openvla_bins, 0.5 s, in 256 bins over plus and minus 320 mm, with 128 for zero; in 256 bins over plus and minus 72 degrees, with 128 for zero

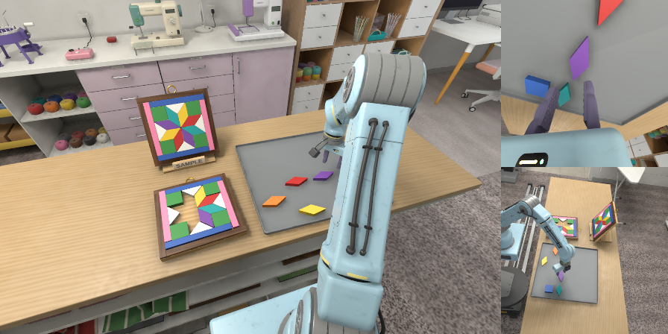R 268 -25 829, 2 72 70, -80 -41 44, 40. Base. Head -17 45. Camera 1506, 0 -71 -71

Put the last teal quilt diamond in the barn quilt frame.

159 129 142 129 139 142 138 128 128 128 128 128
